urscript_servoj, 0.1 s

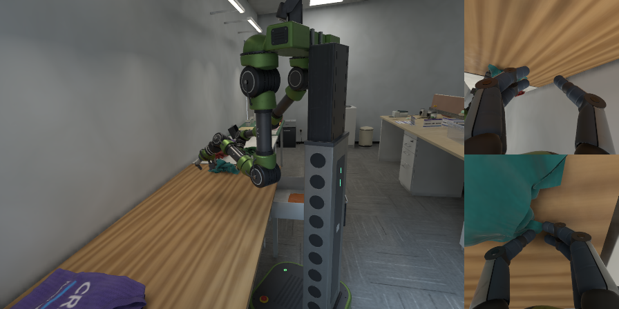R joints 21 42 31 31 -100 45, 622 -361 797, 5 2 -100, 36 -93 -1, 11, tips 0 -18 145, 12 9 147, -12 11 146. L joints -20 -8 120 -31 -67 -94, 536 89 950, 50 -36 -79, 61 79 2, 39, tips 0 28 145, 12 -27 146, -12 -27 146. Torso joints 667. Base. Camera -444 1118 1411, 58 -77 -27, -80 -59 -6
servoj([0.3640, 0.7307, 0.5476, 0.5406, -1.7383, 0.7799]) # right
rq_move(232) # right
set_thumb([0.000, -0.018, 0.145]) # right
set_index([0.012, 0.009, 0.147]) # right
set_middle([-0.012, 0.011, 0.146]) # right
servoj([-0.3430, -0.1378, 2.0903, -0.5474, -1.1701, -1.6355]) # left
rq_move(177) # left
set_thumb([0.000, 0.028, 0.145]) # left
set_index([0.012, -0.027, 0.146]) # left
set_middle([-0.012, -0.027, 0.146]) # left
set_torso([0.667])
set_base([0.000, 0.000, 0.0000])

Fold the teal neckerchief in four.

servoj([0.3661, 0.7365, 0.5268, 0.5342, -1.7222, 0.7700]) # right
rq_move(249) # right
set_thumb([0.000, -0.013, 0.145]) # right
set_index([0.012, 0.004, 0.147]) # right
set_middle([-0.012, 0.008, 0.147]) # right
servoj([-0.3437, -0.1359, 2.0894, -0.5479, -1.1716, -1.6358]) # left
set_thumb([0.000, 0.029, 0.145]) # left
